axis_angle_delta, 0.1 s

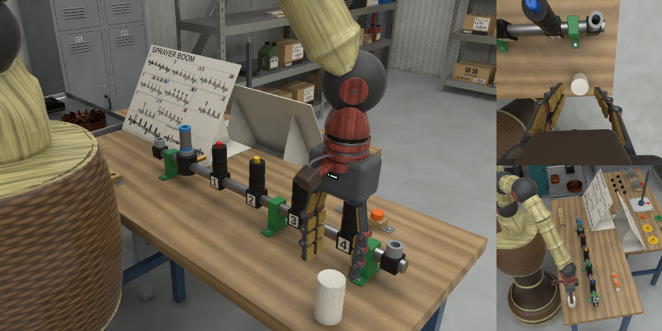R 425 -391 123, -1 1 -100, 22 -98 -1, 65. Base. Camera -4 -799 558, 50 75 -43, 83 -55 0

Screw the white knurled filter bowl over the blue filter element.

position: 0.1 -0.3 -0.8; rotation: -0.99 -0.12 -0.02 0.5
base: 0.0 0.0 0.0
